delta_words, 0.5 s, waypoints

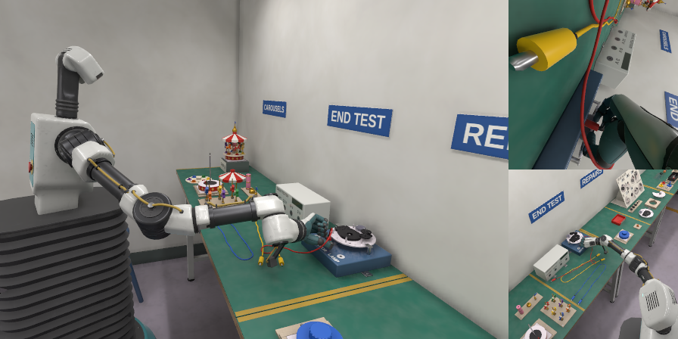R 246 422 812, 94 35 1, 0 -2 100, 10, tips 18 29 107, 18 65 108, 6 44 71, -10 40 63, -21 40 56. Base. Camera 1281, 1 25 97, 100 -3 0

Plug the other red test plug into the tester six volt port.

R left 62 up 42 away 31 tipaway 8 cw 2 tipleft 14 open 2t500498499i500502500m500499504r500500503l500500502 B500500500
